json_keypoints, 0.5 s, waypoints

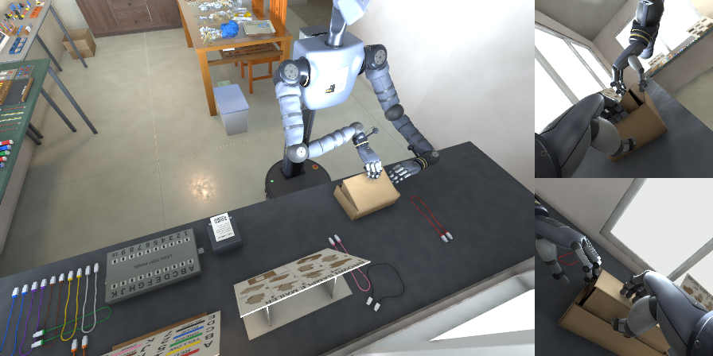R 472 58 113, 40 0 -92, 92 0 40, 46, tips 15 16 124, 21 77 126, 4 78 125, -12 73 121, -27 73 109. L 510 163 70, 3 -68 -73, 0 73 -68, 40, tips 15 -20 125, 21 -74 125, 4 -76 125, -12 -75 122, -28 -77 109. Base. Camera 929 -693 1012, -55 25 -80, 39 92 2
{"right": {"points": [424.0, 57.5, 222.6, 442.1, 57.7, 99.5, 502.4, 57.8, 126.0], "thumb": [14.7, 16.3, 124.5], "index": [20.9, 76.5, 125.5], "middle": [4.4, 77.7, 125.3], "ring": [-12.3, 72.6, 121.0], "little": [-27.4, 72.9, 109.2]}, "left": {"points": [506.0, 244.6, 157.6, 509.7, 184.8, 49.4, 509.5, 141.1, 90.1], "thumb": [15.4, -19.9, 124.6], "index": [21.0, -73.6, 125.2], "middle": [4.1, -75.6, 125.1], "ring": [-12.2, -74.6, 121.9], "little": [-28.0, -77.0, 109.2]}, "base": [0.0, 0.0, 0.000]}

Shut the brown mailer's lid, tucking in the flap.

{"right": {"points": [434.8, 58.7, 224.4, 417.1, 58.3, 98.0, 502.0, 59.1, 115.8], "thumb": [14.7, 6.9, 124.5], "index": [20.9, 86.9, 125.5], "middle": [4.3, 87.5, 124.6], "ring": [-12.3, 84.9, 121.1], "little": [-27.5, 86.5, 109.3]}, "left": {"points": [507.7, 238.7, 169.3, 507.9, 179.7, 62.5, 508.8, 145.2, 90.9], "thumb": [15.5, -19.9, 124.6], "index": [20.3, -69.3, 124.9], "middle": [4.4, -50.1, 119.0], "little": [-27.9, -77.1, 109.2]}, "base": [0.1, 0.0, -0.001]}
